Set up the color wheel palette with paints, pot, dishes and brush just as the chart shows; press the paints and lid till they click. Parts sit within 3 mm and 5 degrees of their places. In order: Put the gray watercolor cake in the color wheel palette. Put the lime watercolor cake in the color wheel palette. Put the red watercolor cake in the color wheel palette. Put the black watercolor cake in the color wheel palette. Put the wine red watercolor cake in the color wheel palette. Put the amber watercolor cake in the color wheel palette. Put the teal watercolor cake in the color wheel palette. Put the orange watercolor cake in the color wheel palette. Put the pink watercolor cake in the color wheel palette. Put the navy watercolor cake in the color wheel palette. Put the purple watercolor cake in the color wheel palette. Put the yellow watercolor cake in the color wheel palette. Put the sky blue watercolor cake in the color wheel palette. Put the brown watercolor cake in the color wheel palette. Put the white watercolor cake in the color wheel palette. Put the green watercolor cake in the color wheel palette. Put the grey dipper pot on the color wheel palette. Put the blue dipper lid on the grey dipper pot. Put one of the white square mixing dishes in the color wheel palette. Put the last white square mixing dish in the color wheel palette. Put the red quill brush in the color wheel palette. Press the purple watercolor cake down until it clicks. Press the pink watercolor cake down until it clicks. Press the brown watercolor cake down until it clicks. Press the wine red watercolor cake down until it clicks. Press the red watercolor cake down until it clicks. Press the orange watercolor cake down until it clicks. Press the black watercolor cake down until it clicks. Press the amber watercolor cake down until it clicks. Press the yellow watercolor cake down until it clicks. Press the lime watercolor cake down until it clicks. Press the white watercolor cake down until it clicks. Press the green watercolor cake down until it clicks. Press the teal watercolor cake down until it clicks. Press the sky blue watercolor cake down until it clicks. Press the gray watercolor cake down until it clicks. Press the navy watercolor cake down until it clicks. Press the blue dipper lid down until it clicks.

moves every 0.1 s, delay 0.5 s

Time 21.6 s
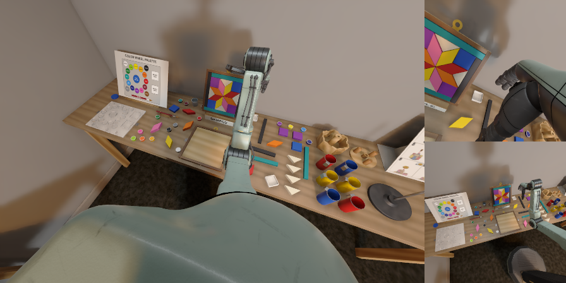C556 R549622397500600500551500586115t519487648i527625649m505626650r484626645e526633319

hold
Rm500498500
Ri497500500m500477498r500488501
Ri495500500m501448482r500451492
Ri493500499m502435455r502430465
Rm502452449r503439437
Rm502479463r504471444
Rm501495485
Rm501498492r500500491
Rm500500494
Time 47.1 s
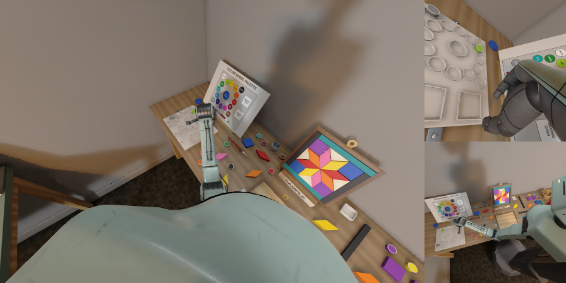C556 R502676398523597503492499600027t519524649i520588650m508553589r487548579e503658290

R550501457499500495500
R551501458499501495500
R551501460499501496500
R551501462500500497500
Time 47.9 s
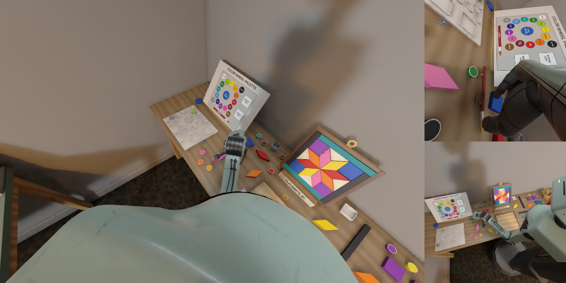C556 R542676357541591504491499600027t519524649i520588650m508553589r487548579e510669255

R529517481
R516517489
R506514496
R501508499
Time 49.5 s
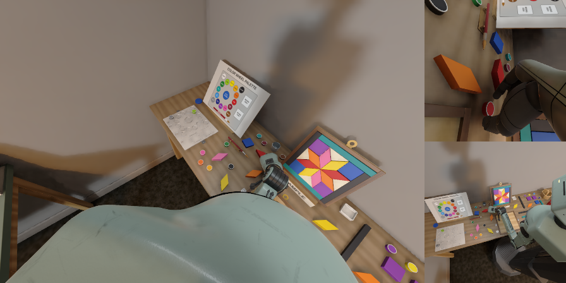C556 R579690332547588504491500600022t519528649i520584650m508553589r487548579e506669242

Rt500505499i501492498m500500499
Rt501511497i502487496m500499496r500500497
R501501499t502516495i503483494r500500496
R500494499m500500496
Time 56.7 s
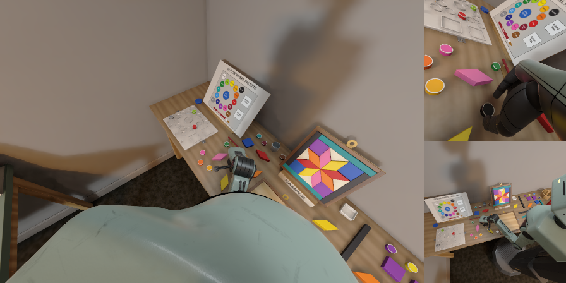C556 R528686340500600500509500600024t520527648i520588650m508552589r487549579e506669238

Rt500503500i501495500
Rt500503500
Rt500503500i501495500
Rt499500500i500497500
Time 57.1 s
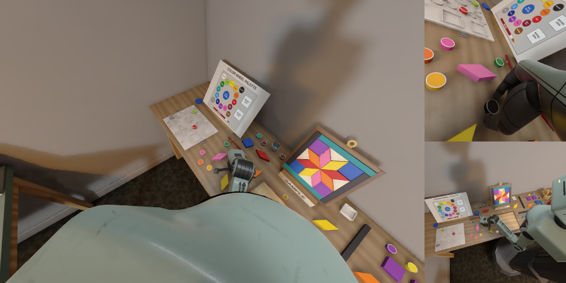C556 R528691340500600500509500600018t520531648i520584650m508552589r487549579e505669235

R500496500t500503499i500494499m500500499
R500487500t500509498i501489497m500500497r500500497
R496478506t502515496i502485496m500500496
R490473514m500500496r500500496
R482475527t501516496i502486496m500500496r500500497
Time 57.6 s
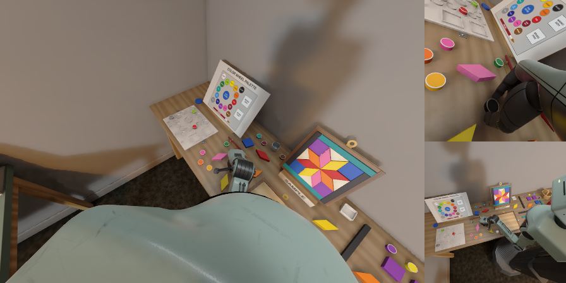C556 R528690340500600500509500600014t520534649i520581650m508552589r487549579e505669235

R474481540t501515496m500500496r500500497
R469489550m500500496r500500497
R468495555m500500496r500501497
R469499557
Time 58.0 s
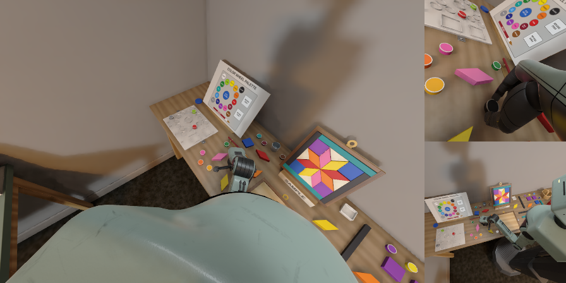C556 R527684341500600500509500600012t520535648i520579650m508552586r487549577e507669242

R471500559m500500496r500501497
R473500561
R476500561m500501497r500501497
R479500561
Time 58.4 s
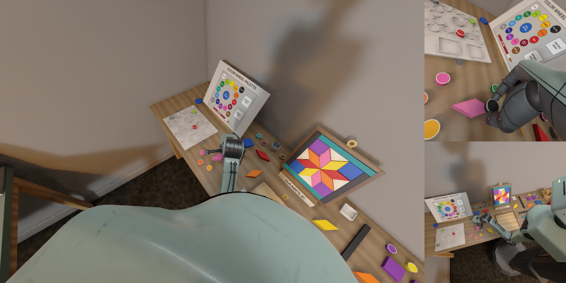C556 R517677357500600499509501600011t520535648i520579650m508553582r487549573e510668257

R482500560
R484504556
R485510550
R489516537
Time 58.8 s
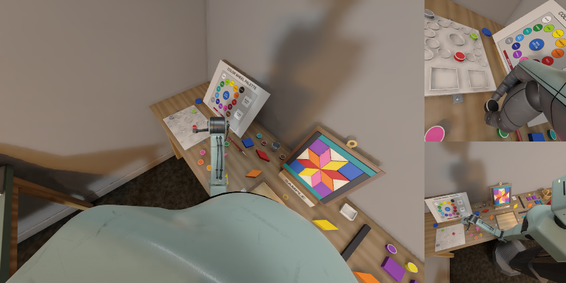C556 R504677383500600498509502600011t520535648i520579650m508553577r487550570e507663280

R494520522
R498519510
R501513503
R502507500
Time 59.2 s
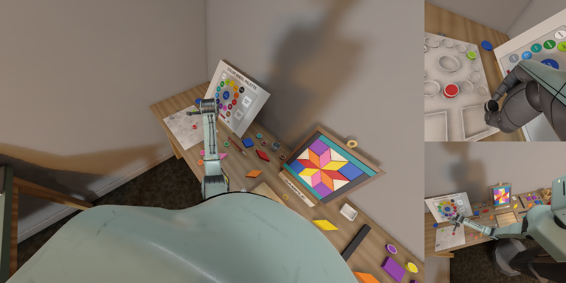C556 R495678412500600498509502600012t520535648i520579650m508554576r487551568e503649304

hold
R501500500501500500500
hold
hold
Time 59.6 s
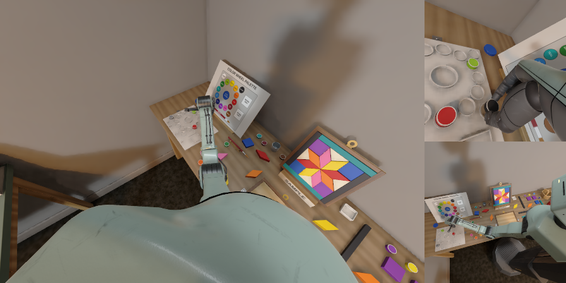C556 R492685421500600499509501600012t520535648i520579650m508554576r487551568e502647307

R500500499
R500500497
R500500497
hold
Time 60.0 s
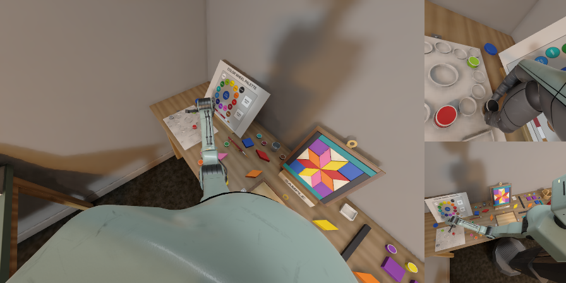C556 R492686421500600500509500600012t520535648i520579650m508554576r487551568e502647307

hold
R500501500t501514496r500501499
R500503500t501507499i501494499
R500505500t500499500i500501500r500499500
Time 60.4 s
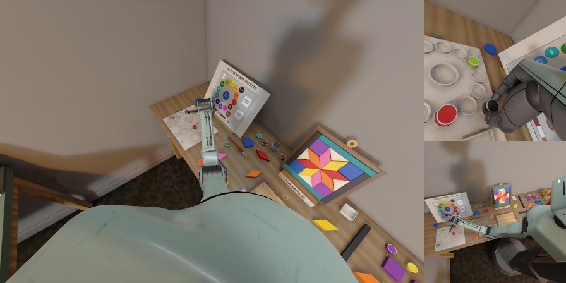C556 R492686420500600500509500600012t520535648i520579650m508554576r487551568e502648306

R500504500r500499501
Rt500499500
Ri500501500
R500499500t500499500
R500492499t500494500i499505500m500500501r500500501
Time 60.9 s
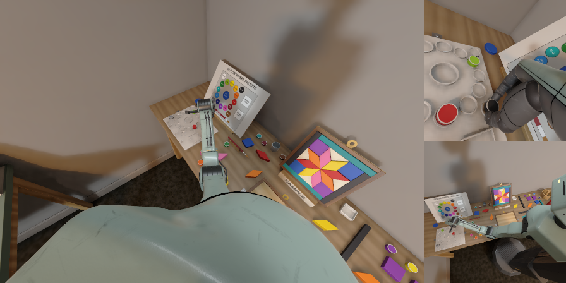C556 R492687420500600500509500600013t520535648i520579650m508554576r487552567e502648306

R501484498t500492500i499507500m500499507r500498506
R508479492i499505500m500498509r500498507
R516478483m500498509r500498508
R526483472m500500503r500500506
R535488464499501500500t500499500m500500503r500500504
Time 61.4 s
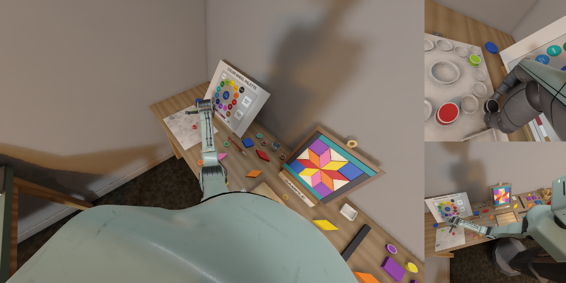C556 R492688420500600500509500600016t520533649i520581650m508554576r487551568e502648306

R541495458499502500500m500500503
R544499456499503500500m500500503r500500501
R546501455499503500500m500501502
R547501456499503500500m500501502
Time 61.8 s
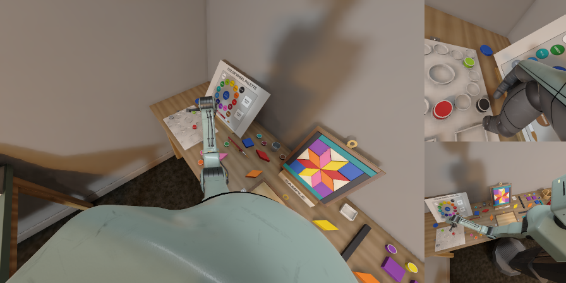C556 R497678415500600501509499600025t519525649i519587650m508551585r487548576e505651301

R549501458499503500500
R551501460498503500500
R554501465498504500500
R558501472499504500500
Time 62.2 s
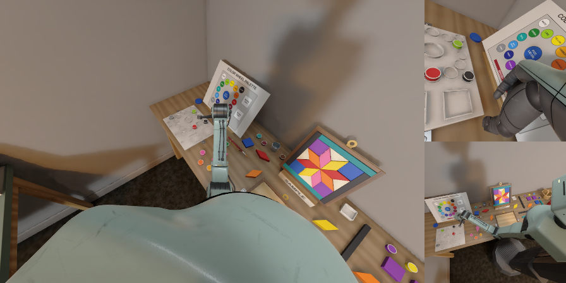C556 R515676396500600501512499599026t519525649i519587650m508551588r487548579e512660287

R561500484499504499500
R562501495499504499500
R560503506499503500500
R555506513499503500500
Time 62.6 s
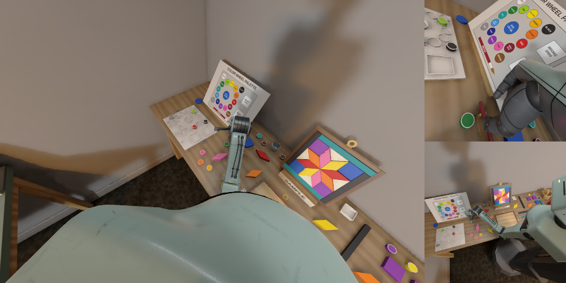C556 R537676378500600501517499599026t519525649i519587650m508552589r487549580e518664275

R544510514500503499500
R531514511
R517515506
R507513503
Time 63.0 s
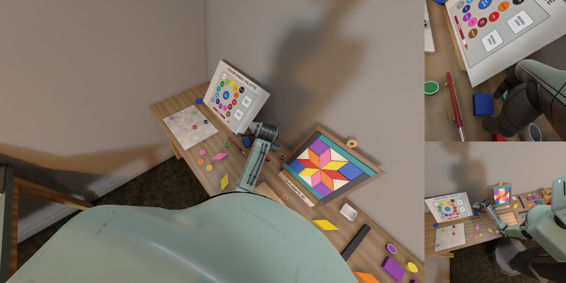C556 R560677372500600500522500597026t519525649i519587650m508552589r487549580e524663275

R501508501
hold
R499500500
hold
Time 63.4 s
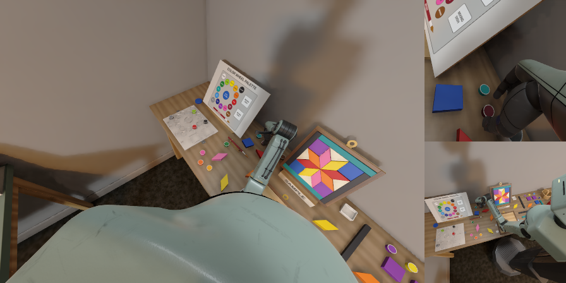C556 R581682377499600499525501597026t519525649i519587650m508552590r487549580e534658282

R500502500t500502500i500497500
R500509500t500505500i501494500
R499516500
R499515500t500504500i501494500
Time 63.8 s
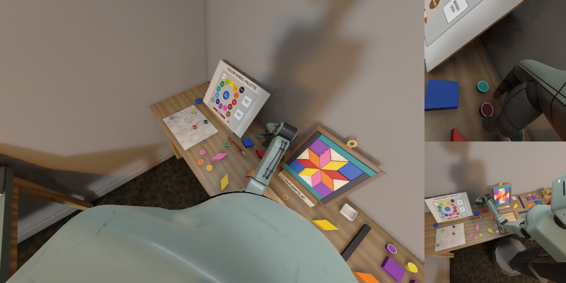C556 R581685378499600500526500597026t519525649i519587650m508552590r487549580e534659281

R500509501t500504500i500494500
R500504500i500494500
Rt500504500i501494500
Rt500501500i500498500
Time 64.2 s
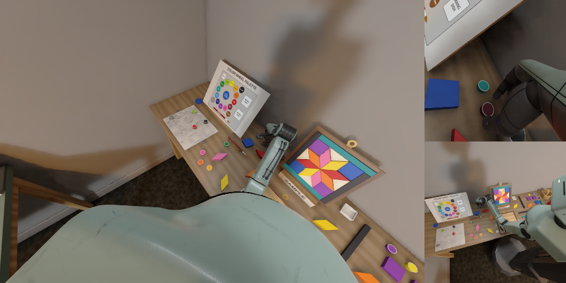C556 R581686378500600500526500597023t520526649i520585650m508552590r487549580e533659281

Rt500505499i501493498m500500499r500500499
Rt501511497i502488496m500500496r500500497
Rt501515496i502484495r500500496
R500500500m500500496
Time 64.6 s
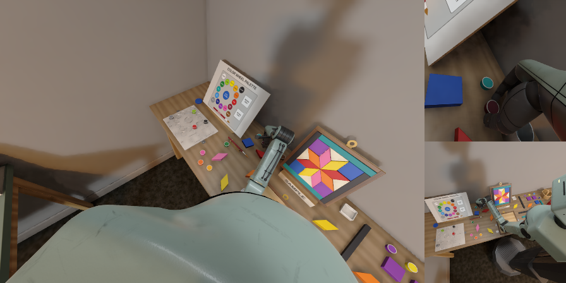C556 R581690378500600500526500597015t520531649i520579651m508552590r487549580e533660280

R500492500t501515496i502485496m500500496r500500497
R498483499m500500496r500500497
R490475496m500500496r500500497
R478472492m500500496r500501497
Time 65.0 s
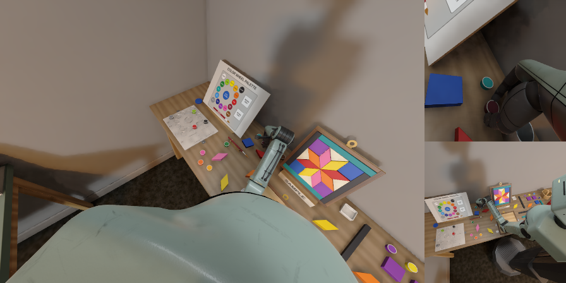C556 R581691378500600500526500597013t520532648i521576650m508552587r487549578e532660279

R462476489m500500496r500501497
R447484487
R438492491m500501497r500501497
R434497498
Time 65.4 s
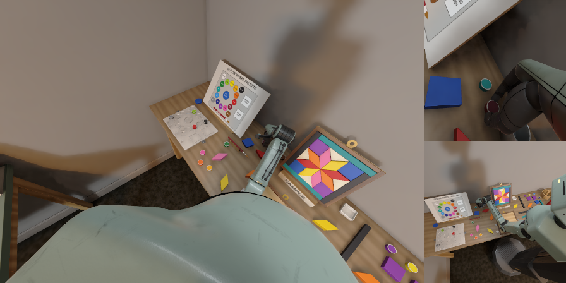C556 R580686377500600500526500597012t519533648i521576650m508552582r487549574e532659280

R433500508
R434501517t502514497m500501499r500502498
R435500522
R436500525
